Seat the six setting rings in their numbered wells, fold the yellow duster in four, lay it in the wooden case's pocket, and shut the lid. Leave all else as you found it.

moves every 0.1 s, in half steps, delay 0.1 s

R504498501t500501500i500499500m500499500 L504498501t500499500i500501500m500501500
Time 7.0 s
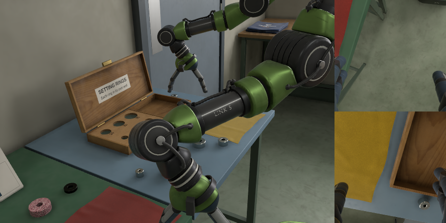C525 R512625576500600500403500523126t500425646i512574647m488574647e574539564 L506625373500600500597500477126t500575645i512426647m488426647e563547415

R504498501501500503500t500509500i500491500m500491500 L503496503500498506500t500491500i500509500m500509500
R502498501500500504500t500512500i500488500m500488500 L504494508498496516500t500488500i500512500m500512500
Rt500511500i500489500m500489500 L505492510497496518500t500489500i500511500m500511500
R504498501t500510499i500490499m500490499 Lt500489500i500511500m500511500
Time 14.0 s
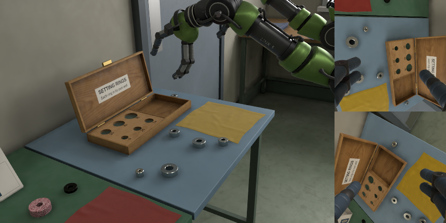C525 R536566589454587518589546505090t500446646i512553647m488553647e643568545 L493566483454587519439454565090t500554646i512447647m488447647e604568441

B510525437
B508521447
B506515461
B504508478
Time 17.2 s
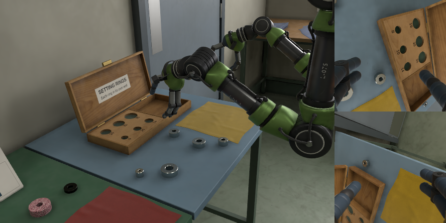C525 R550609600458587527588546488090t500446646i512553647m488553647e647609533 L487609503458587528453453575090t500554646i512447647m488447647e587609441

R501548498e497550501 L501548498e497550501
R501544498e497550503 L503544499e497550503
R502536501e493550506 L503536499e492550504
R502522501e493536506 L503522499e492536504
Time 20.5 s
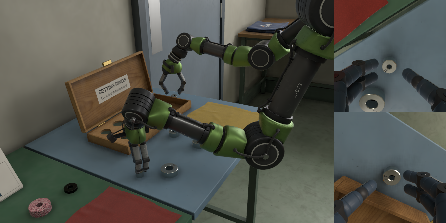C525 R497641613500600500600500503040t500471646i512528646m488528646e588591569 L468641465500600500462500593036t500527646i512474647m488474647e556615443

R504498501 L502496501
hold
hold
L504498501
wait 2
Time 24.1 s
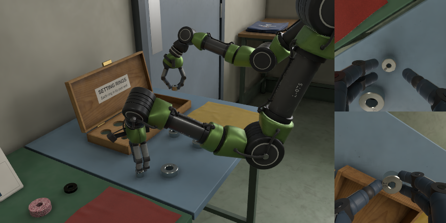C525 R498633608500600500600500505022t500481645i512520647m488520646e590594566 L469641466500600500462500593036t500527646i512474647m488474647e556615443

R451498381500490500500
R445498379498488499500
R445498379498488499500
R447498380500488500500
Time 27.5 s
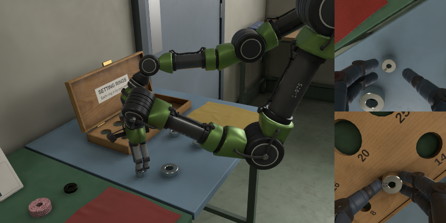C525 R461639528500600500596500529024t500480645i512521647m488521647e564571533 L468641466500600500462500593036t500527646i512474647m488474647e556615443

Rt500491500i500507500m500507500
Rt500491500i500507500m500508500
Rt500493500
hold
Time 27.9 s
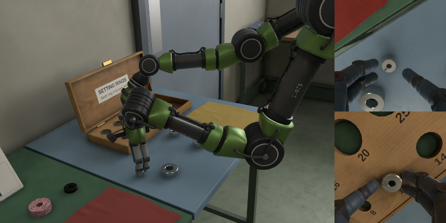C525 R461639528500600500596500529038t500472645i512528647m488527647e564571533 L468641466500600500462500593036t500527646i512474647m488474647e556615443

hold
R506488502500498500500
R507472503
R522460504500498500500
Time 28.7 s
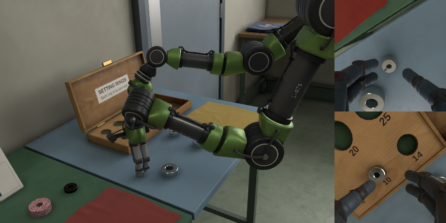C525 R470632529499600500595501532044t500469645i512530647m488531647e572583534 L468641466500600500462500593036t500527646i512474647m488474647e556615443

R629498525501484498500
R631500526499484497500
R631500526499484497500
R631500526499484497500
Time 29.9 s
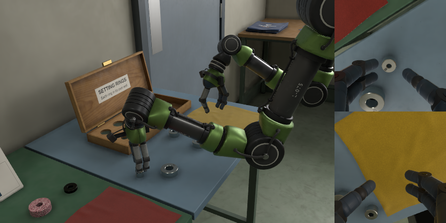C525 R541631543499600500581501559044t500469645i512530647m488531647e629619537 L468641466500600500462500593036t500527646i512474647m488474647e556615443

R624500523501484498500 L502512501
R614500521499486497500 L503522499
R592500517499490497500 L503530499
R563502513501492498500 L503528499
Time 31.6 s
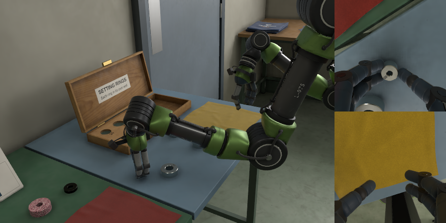C525 R565631547500600500574500567044t500469645i512530647m488531647e647620533 L469647466500600500462500593019t500519646i512483647m488484647e558616443

Lt500493497i500506497m500505497
Lt500490496i500509497m500507497
L502492501
L502476501
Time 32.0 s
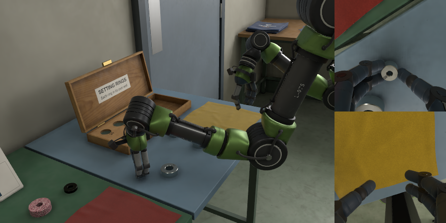C525 R565631547500600500574500567044t500469645i512530647m488531647e647620533 L468647466500600500462500593017t500518645i512484647m488484646e558616443

L502454501
L500434506t500491497
L494428521t500490497m500508497
L481440555t500489496i500510497m500509497
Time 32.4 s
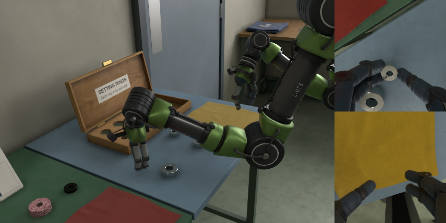C525 R565631547500600500574500567044t500469645i512530647m488531647e647620533 L468639466500600500462500593017t500518645i512484647m488484647e556615443

L470460587t500488495i500511496m500510496
L460478611
L459490621
L458496623
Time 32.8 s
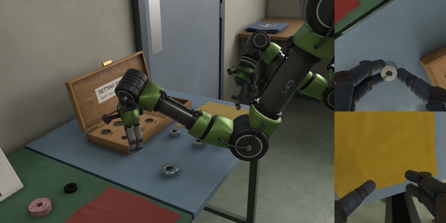C525 R565632547500600500574500567044t500469645i512530647m488531647e647620533 L461632484500600500462500593016t500517645i512484647m488485646e545610450

L459498621
L459498619
L464500608
L471510583
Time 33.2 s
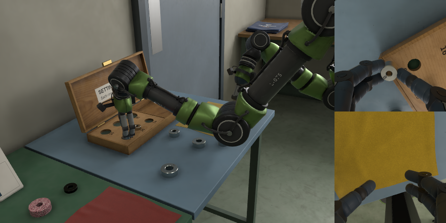C525 R565631547500600500574500567044t500469645i512530647m488531647e647620533 L454632506500600499463501593016t500517645i512484647m488485646e537604460

L482516553
L493514525
L499506508
hold
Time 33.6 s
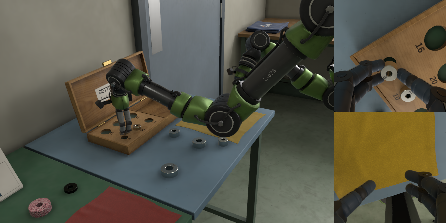C525 R565632547500600500574500567044t500469645i512530647m488531647e647620533 L452635513500600500462500593016t500517645i512484647m488485646e535602463

hold
L503504499
L503510497
L503514497
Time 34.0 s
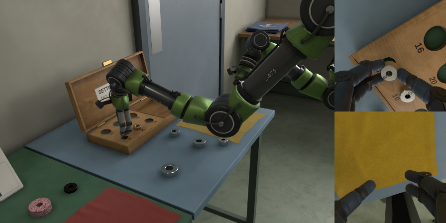C525 R565631547500600500574500567044t500469645i512530647m488531647e647620533 L452635513500600500462500593016t500517645i512484647m488485646e535602463

L503516497
L503514499
L503514499
hold
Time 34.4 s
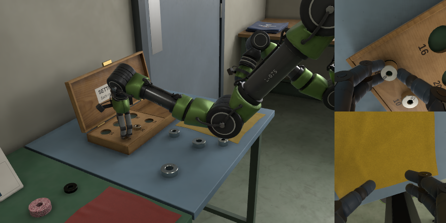C525 R565631547500600500574500567044t500469645i512530647m488531647e647620533 L452639512500600500462500593016t500517645i512484647m488485646e536602463

hold
hold
L500498500t500492497i500509497m500508497
Lt500497499i500503499m500503499
Lt500501500i500499500m500499500
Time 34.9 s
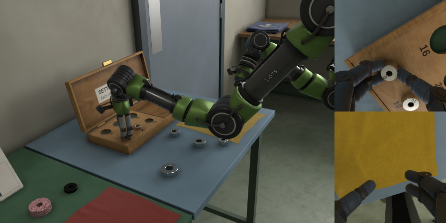C525 R565631547500600500574500567044t500469645i512530647m488531647e647620533 L452639512500600500462500593017t500518645i512484647m488485646e536602463

L503498499t500502500i500498500m500498500
Lt500503500i500497500m500497500
Lt500504500i500496500m500496500
Lt500512500i500487500m500487500
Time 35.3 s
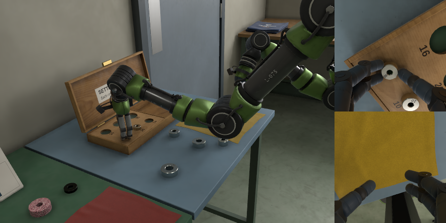C525 R565631547500600500574500567044t500469645i512530647m488531647e647620533 L452639512500600500462500593023t500521645i512480647m488481647e536603463

hold
hold
Li500495500
L502496501i500498500m500498500
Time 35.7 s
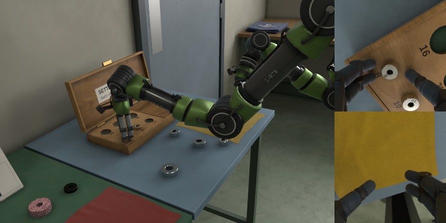C525 R565631547500600500574500567044t500469645i512530647m488531647e647620533 L452639512500600500462500593045t500532645i512469647m488470647e536603463

L504482500t500500501
L513468499
L544464497500502500500
L579472495
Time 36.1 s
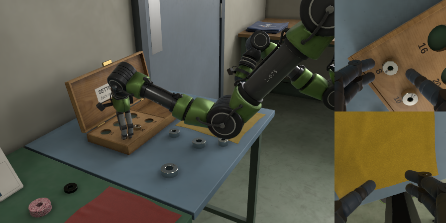C525 R565632547500600500574500567044t500469645i512530647m488531647e647620533 L453636512500600500462500593046t500532646i512469647m488469647e536603463

L608484496500504500500
L622492494
L627496492499504497500
L629498493499504497500
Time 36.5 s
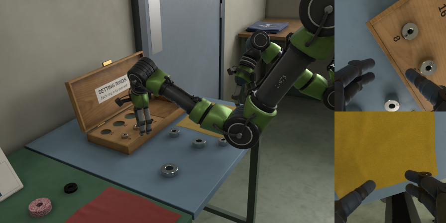C525 R565631547500600500574500567044t500469645i512530647m488531647e647620533 L474633511499600500465499593046t500532646i512469647m488469647e552612459

R502500501 L629500493499504497500
L629500493
L629500493501504498500
L627500492501504498500
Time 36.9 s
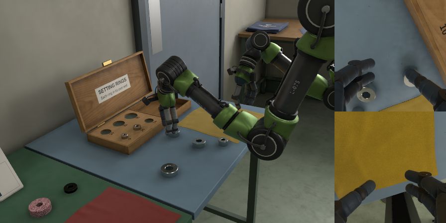C525 R565632547500600500574500567044t500469645i512530647m488531647e647620533 L494633510499600500466500594046t500532646i512469647m488469647e564617455

L629500493
L627500492498504499500
L627500492498504499500
L626502494
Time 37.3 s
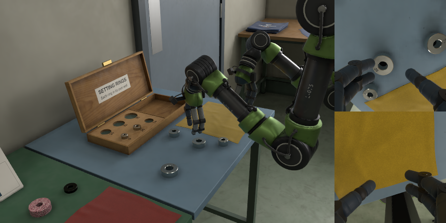C525 R565632547500600500574500567044t500469645i512530647m488531647e647620533 L516633509499600500469500595046t500532646i512469647m488469647e579620447

L620510494501504498500
L605522494
L570534494
L539538498
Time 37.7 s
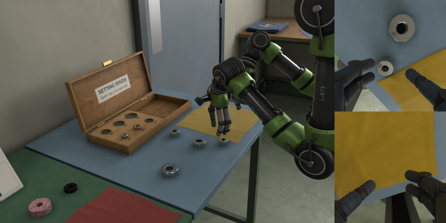C525 R565632547500600500574500567044t500469645i512530647m488531647e647620533 L536636508500600500470500596046t500532646i512469647m488469647e592620435

L513528499
L504514500
hold
hold
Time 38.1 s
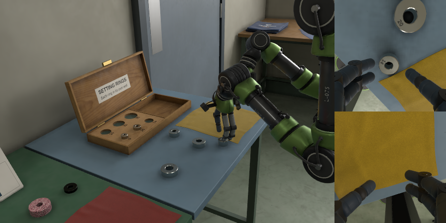C525 R565632547500600500574500567044t500469645i512530647m488531647e647620534 L539640507500600500471500596046t500532646i512469647m488469647e596619431

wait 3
L501500498
hold
hold
L503512499
L501524498
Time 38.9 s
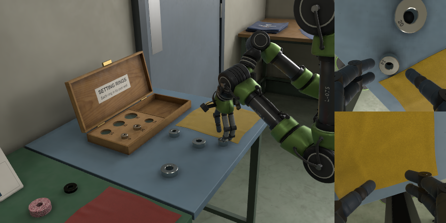C525 R565632547500600500574500567044t500469645i512530647m488531647e647620533 L539641507500600500470500596046t500532646i512469647m488469647e596619430

L501532496
L501530496
L503522499
hold
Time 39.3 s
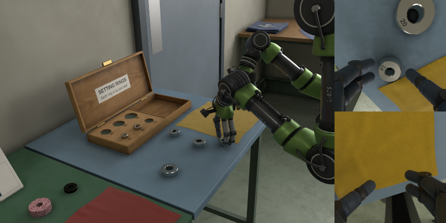C525 R565632547500600500574500567044t500469645i512530647m488531647e647620534 L539646507500600500470500596046t500532646i512469647m488469647e598619429

hold
hold
Lt500495500i500505500m500504500
Lt500494500m500505500
Lt500494500i500506500m500505500
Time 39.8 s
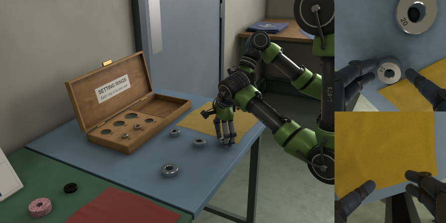C525 R565632547500600500574500567044t500469645i512530647m488531647e647620534 L539647507500600500471500596042t500530646i512471647m488471647e598619428

Lt500494500i500506500m500505500
Lt500494500i500506500m500505500
Lt500494500i500506500m500505500
Lt500500499i500501500m500505500
Lt500495498i500504499m500502499
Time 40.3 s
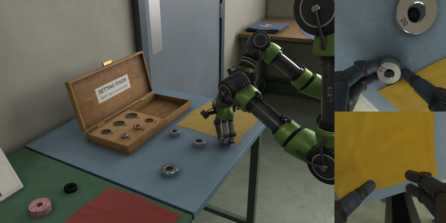C525 R565632547500600500574500567044t500469645i512530647m488531647e647620534 L539647507500600500470500596030t500524646i512477647m488477647e598619428

Lt500490496i500507497m500506498
Lt500485495i500511496m500509497
L501496498t500485495
L501478498t500487496i500511497m500510497
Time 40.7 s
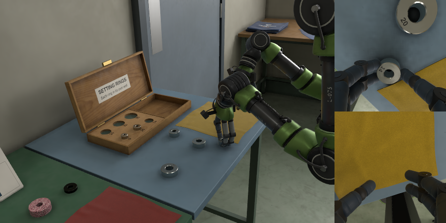C525 R565632547500600500574500567044t500469645i512530647m488531647e647620534 L539647507500600500471500596028t500522645i512477647m488477647e598619428

L500458500
L497436503
L486426510
L454434525
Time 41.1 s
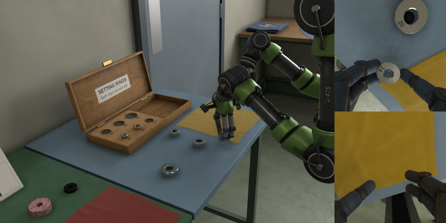C525 R565632547500600500574500567044t500469645i512530647m488531647e647620533 L539639507500600500471500596027t500522645i512477647m488477647e596619430

L420454543500498500500
L395476557500496500500
L385490561500496500500
L382496563500496500500
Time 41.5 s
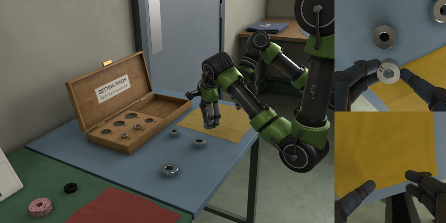C525 R565632547500600500574500567044t500469645i512530647m488531647e647620534 L525632515500600500469500595027t500522645i512477647m488477646e584620444

L381498562499496502500
L380498564499494502500
L382496565501494503500
L382496565
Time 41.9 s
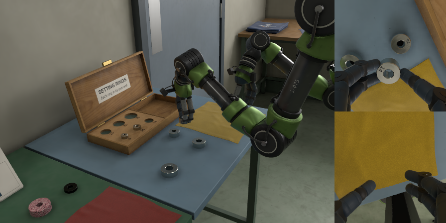C525 R565632547500600500574500567044t500469645i512530647m488531647e647620533 L500632528501600499466501594027t500522645i512477647m488477646e564615461

L382498565501496503500
L385498561501496503500
L393500558501496503500
L417508546502496501500
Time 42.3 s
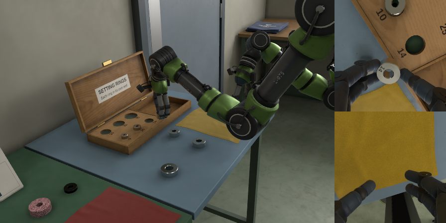C525 R565632547500600500574500567044t500469645i512530647m488531647e647620533 L482632538501600499464501593027t500522645i512477647m488477646e552609470

L443518532
L471516515
L490508505
hold
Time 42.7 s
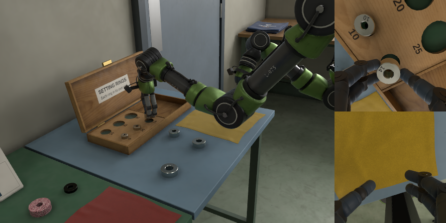C525 R565632547500600500574500567044t500469645i512530647m488531647e647620533 L472635544501600499463501593027t500522645i512477647m488477646e543602476

L503500499501500503500
hold
hold
L502504501
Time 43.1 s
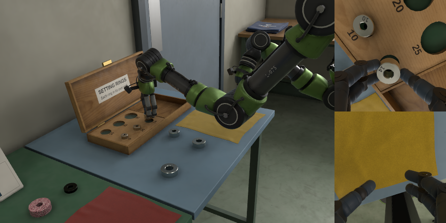C525 R565632547500600500574500567044t500469645i512530647m488531647e647620533 L472635544500600500463500593027t500522645i512477647m488477646e544602476

L502510501
L502514501
L500514500
L501514498
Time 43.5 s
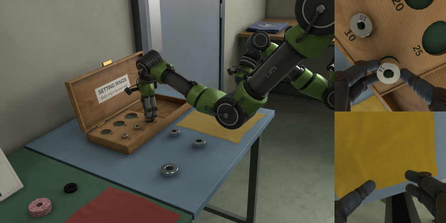C525 R565632547500600500574500567044t500469645i512530647m488531647e647620533 L472637544500600500463500593027t500522645i512477647m488477646e544603475

L501512498
L503508499
hold
hold
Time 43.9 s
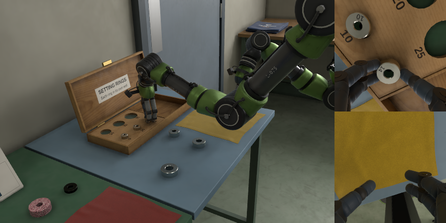C525 R565632547500600500574500567044t500469645i512530647m488531647e647620533 L472640544500600500463500593027t500522645i512477647m488477646e544603475

hold
Lt500494498i500506498m500505498
Lt500501500i500501500m500501500
Lt500502500i500498500m500498500
Lt500502500i500497500m500497500
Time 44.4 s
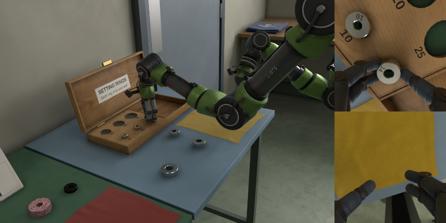C525 R565632547500600500574500567044t500469645i512530647m488531647e647620533 L472639544500600500463500593030t500523645i512477647m488477647e544603475

Lt500503500i500496500m500496500
Lt500508500i500492500m500492500
Lt500509500i500492500m500492500
hold
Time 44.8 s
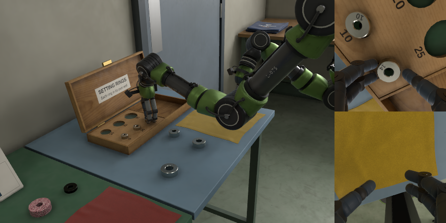C525 R565632547500600500574500567044t500469645i512530647m488531647e647620533 L472639544500600500463500593041t500529645i512471647m488471647e544603475

Lt500504500
hold
L503490497
L504476495
L520466486
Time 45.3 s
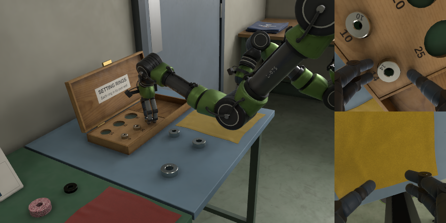C525 R565632547500600500574500567044t500469645i512530647m488531647e647620533 L472639544500600500463500593050t500534645i512467647m488467647e544603475

L546468468
L574478451
L592488438
L595500435
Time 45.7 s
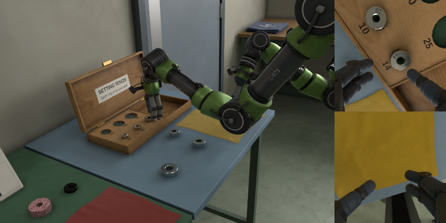C525 R565632547500600500574500567044t500469645i512530647m488531647e647620533 L480634538499600500463499593051t500534645i512466647m488467647e552609469

L590516438
L570530451
L544538469
L520534486
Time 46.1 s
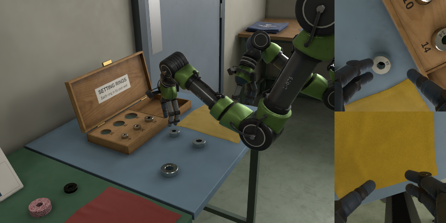C525 R565632547500600500574500567044t500469645i512530647m488531647e647620533 L495637528499600500463499593051t500534645i512466647m488467647e563615460

hold
hold
L502500501
hold
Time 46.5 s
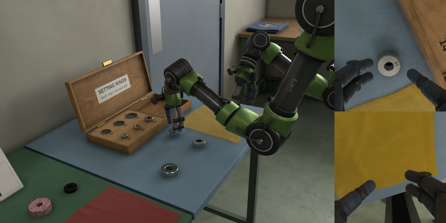C525 R565632547500600500574500567044t500469645i512530647m488531647e647620533 L496641527500600500463500593051t500534645i512466647m488467647e565616459

hold
L503510499
L503522497
L503532497
L503532497
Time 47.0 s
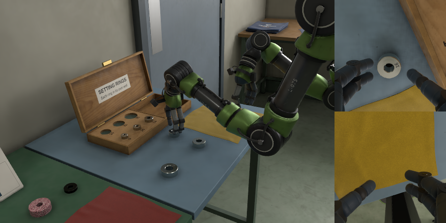C525 R565632547500600500574500567044t500469645i512530647m488531647e647620533 L496643527500600500463500593051t500534645i512466647m488467647e565616459

L503522499
hold
hold
hold
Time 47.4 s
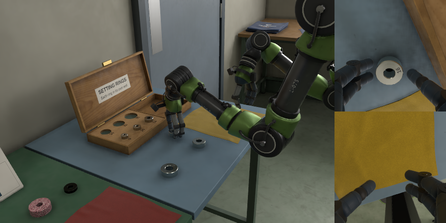C525 R565632547500600500574500567044t500469645i512530647m488531647e647620533 L496647527500600500463500593051t500534645i512467647m488467647e566617458

Lt500496500i500504500m500504500
Li500505500m500505500
Lt500495500i500505500m500505500
Lt500495500i500505500m500505500
Lt500495500i500505500m500505500
Lt500495500i500505500m500505500
